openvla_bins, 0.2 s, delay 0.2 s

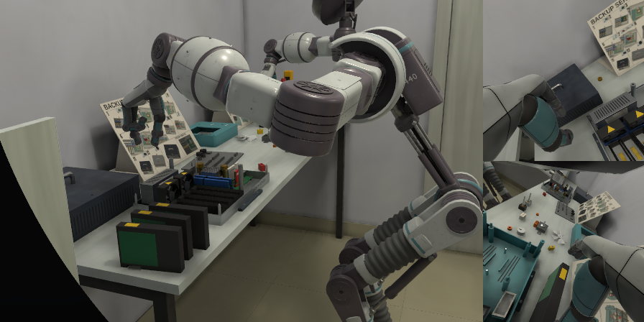R 130 -307 2422, 4 96 29, -52 27 -81, 119, tips 21 -32 141, 30 149 141, 6 150 142. L -252 -59 1302, 4 96 29, 92 8 -37, 16, tips 21 -32 153, 23 -84 155, 9 -54 93. Base. Camera 1325, -4 -96 -29

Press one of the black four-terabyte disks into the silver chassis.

128 128 128 128 128 128 255 128 128 128 128 128 128 128 128 128 128 128 128 128 128 128 36 128 128 128 128 128 128 128 128 128 128 128 128
